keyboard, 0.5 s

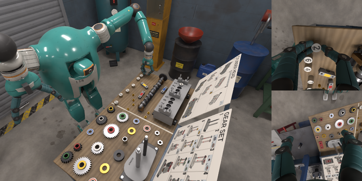R -336 425 348, 0 100 0, 69 0 73, 126, tips 0 -75 146, 12 74 147, -12 74 147. L 99 780 1014, 0 100 0, 85 1 -53, 20, tips 0 20 146, 12 -17 147, -12 -17 147. Base. Camera 1629, 1 70 72, 100 -1 0

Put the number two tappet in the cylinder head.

L> d46 r57 s51 x15 index 0 1 0
